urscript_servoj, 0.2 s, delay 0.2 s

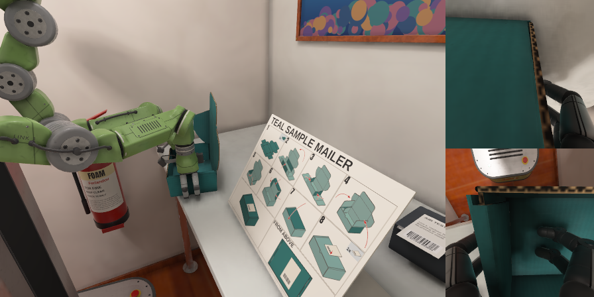R joints -32 -12 61 42 35 -107 -18, 438 34 1, 1 3 -100, 10 99 3, 51, tips 18 -33 132, 18 34 131, -18 32 131, -18 -32 131. L joints 12 -33 40 88 33 -72 -92, 491 237 21, 59 -7 -81, 12 99 0, 21, tips 18 13 128, 18 -24 129, -18 -19 128, -18 12 128. Torso joints 730. Base. Camera 375 -710 490, 22 88 -42, 96 -27 -7
servoj([-0.5643, -0.2098, 1.0563, 0.7246, 0.6180, -1.8743, -0.3093]) # right
rq_move(153) # right
set_thumb([0.018, -0.033, 0.132]) # right
set_index([0.018, 0.034, 0.131]) # right
set_middle([-0.018, 0.032, 0.131]) # right
set_ring([-0.018, -0.032, 0.131]) # right
servoj([0.2154, -0.5816, 0.6969, 1.5406, 0.5721, -1.2482, -1.6098]) # left
rq_move(213) # left
set_thumb([0.018, 0.013, 0.128]) # left
set_index([0.018, -0.024, 0.129]) # left
set_middle([-0.018, -0.019, 0.128]) # left
set_ring([-0.018, 0.012, 0.128]) # left
set_torso([0.730])
set_base([0.000, 0.000, 0.0000])

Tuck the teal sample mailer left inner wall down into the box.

servoj([-0.5759, -0.1987, 1.0355, 0.7124, 0.5935, -1.8634, -0.3048]) # right
rq_move(138) # right
set_index([0.018, 0.040, 0.136]) # right
set_middle([-0.018, 0.031, 0.133]) # right
set_ring([-0.018, -0.028, 0.131]) # right
servoj([0.2152, -0.5780, 0.6979, 1.5382, 0.5749, -1.2546, -1.6140]) # left
rq_move(255) # left
set_thumb([0.018, 0.001, 0.120]) # left
set_index([0.018, -0.007, 0.123]) # left
set_middle([-0.018, 0.003, 0.116]) # left
set_ring([-0.018, -0.010, 0.113]) # left
set_base([0.000, 0.000, -0.0001])
